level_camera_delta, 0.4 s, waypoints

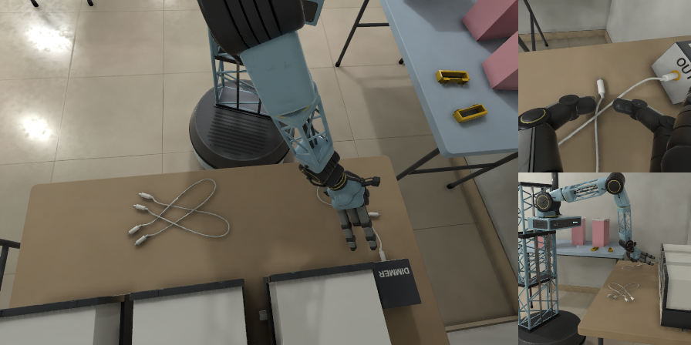R 399 840 229, 70 66 -26, -23 -13 -96, 23, tips 0 -24 157, 30 125 157, 0 22 160, -30 125 157. Camera 883, 7 92 38, 100 -7 0

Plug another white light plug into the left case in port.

R529525492500502500501t500499500i500500500m500500500r500500500
